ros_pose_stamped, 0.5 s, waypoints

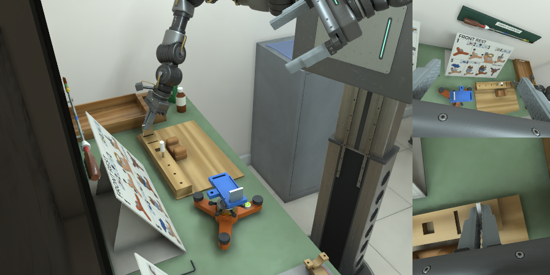R 376 -614 86, 48 -16 -86, -31 -95 0, 5. L 483 26 590, 51 -65 -56, -57 -75 34, 110. Base. Camera 1062 406 843, -58 -59 -56, -71 71 -2
right_pose: {position: {x: 0.3757, y: -0.6140, z: 0.0859}, orientation: {x: 0.954, y: -0.151, z: 0.257, w: 0.042}}
right_gripper: {position: 0.0048}
left_pose: {position: {x: 0.4829, y: 0.0257, z: 0.5902}, orientation: {x: 0.859, y: -0.209, z: 0.368, w: 0.290}}
left_gripper: {position: 0.1100}
base: {forward: 0.0000, left: 0.0000, turn_left: 0.000}

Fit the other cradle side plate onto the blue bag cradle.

right_pose: {position: {x: 0.3894, y: -0.5219, z: 0.1471}, orientation: {x: 0.953, y: -0.155, z: 0.257, w: 0.043}}
right_gripper: {position: 0.0000}
left_pose: {position: {x: 0.4823, y: 0.0262, z: 0.5904}, orientation: {x: 0.858, y: -0.209, z: 0.368, w: 0.290}}
base: {forward: -0.0006, left: 0.0000, turn_left: 0.000}
